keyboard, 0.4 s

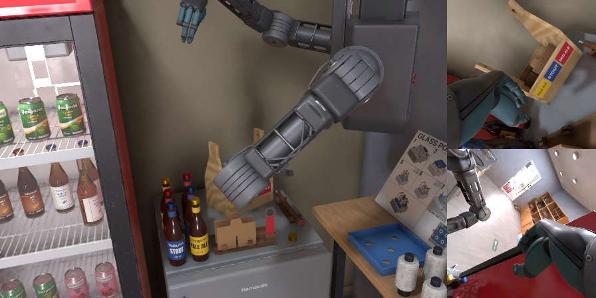R -105 140 1146, -34 93 -16, -7 -20 -98, 30, tips 15 24 124, 23 69 125, 7 70 125, -10 40 66. L 26 681 1225, -41 91 5, 32 19 -93, 17, tips 15 -30 125, 24 -62 126, 6 -63 125, -10 -40 66. Base. Camera 843, -2 39 92, 100 6 0

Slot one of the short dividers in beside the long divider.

L> a3 f16 s78 k6 e7 j6
